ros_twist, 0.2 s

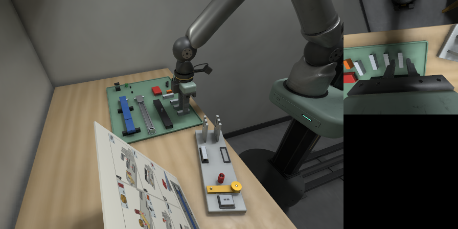R 560 -90 41, 0 0 -100, 2 100 0, 31. Camera 801 447 469, -26 -74 -62, -94 35 -2

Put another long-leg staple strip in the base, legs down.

twist: {linear: {x: -0.002, y: 0.004, z: -0.045}, angular: {x: 0.00, y: 0.00, z: 0.00}}
gripper: {position: 0.031}
